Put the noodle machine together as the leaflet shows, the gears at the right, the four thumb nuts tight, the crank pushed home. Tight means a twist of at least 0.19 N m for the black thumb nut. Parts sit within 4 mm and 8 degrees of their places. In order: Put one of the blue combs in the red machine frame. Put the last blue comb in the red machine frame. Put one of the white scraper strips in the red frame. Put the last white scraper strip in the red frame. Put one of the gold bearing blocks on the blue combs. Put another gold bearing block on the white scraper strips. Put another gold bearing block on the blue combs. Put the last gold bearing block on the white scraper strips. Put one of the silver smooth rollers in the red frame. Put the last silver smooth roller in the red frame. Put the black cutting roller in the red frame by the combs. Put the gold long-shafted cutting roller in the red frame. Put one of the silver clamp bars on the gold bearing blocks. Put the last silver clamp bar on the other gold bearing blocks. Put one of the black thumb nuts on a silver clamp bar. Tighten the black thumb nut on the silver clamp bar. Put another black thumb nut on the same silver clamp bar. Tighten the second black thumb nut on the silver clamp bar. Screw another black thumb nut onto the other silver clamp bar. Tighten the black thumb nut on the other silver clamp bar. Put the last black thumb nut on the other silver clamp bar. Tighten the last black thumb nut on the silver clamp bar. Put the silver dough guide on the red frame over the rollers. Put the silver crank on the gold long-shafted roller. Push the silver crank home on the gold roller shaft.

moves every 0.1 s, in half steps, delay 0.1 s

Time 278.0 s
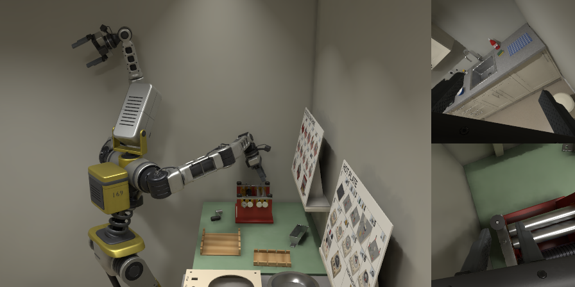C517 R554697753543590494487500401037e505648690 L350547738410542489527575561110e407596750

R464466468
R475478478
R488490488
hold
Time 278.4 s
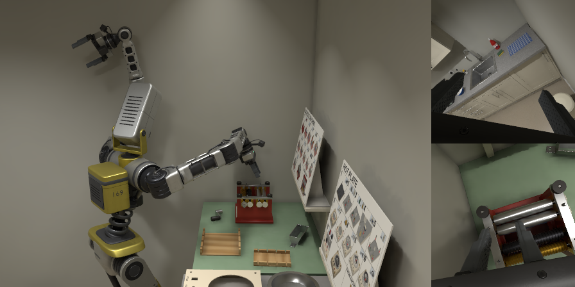C517 R547690747543590495487500401037e508640680 L350547738410542489527575561110e408596750

hold
hold
B500500499
B500500491
B500500477
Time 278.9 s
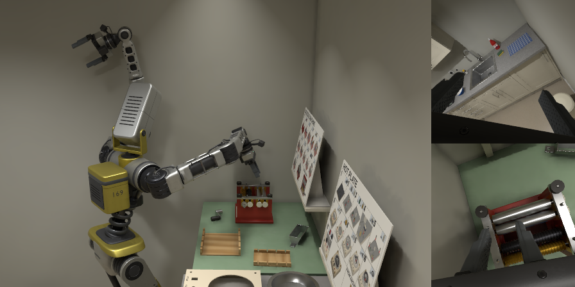C517 R547690747543590494486500401037e509640679 L350547738410542489527575561110e408596750

B500500461
R502500496 B500500447
L502500499 B500500438
B500500434
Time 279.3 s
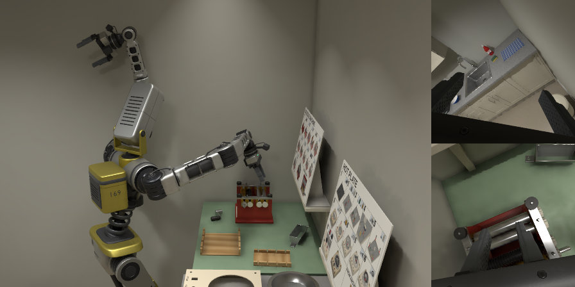C517 R553690730542590489475500403037e507640667 L356547744409542499534575557110e415596749

B500500434
B500500438
B500500447
B500500460
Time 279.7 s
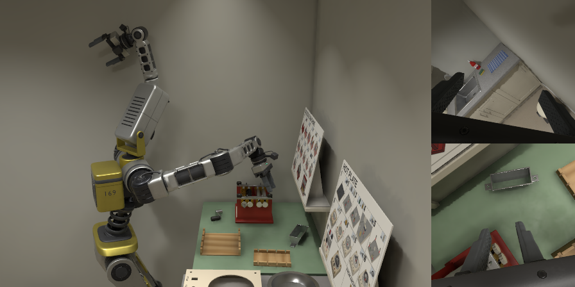C517 R559690698539590481457500410037e501640646 L369547751411542517545575549110e427596745

B500500475
R499500503
R500500504 L498500501
R499500503
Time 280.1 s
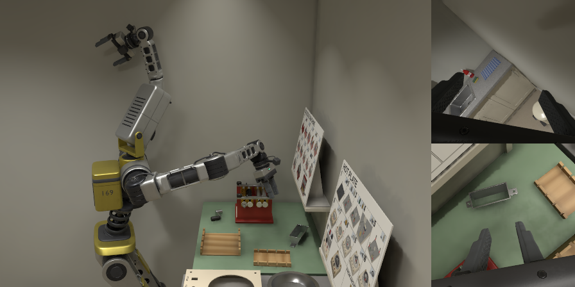C517 R559690684537590478449500414037e497640637 L374547753413542525549575545110e432596742

hold
hold
hold
hold
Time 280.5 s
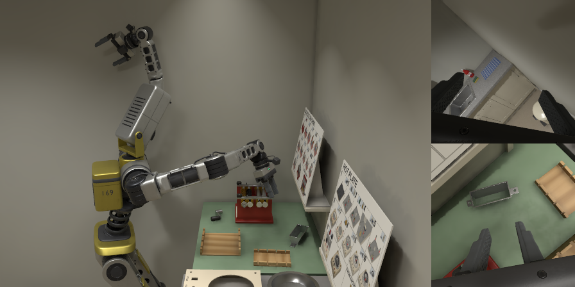C517 R559690685537590478449500414037e497640638 L374547753413542525549575545110e431596742

R499504498504504502500
R496508498508512505507
R494514494513524511500
R492520491523534514514
R491524489531542516500
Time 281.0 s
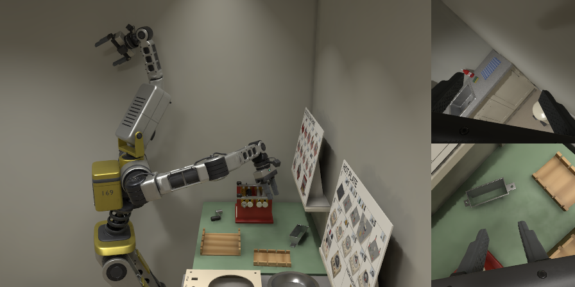C517 R558692684531593480441503419044e498642637 L374547753413542525549575545110e432596742

R490526487535546516507
R494526487538548512500
R498524489538550509507
R504524488540550504500
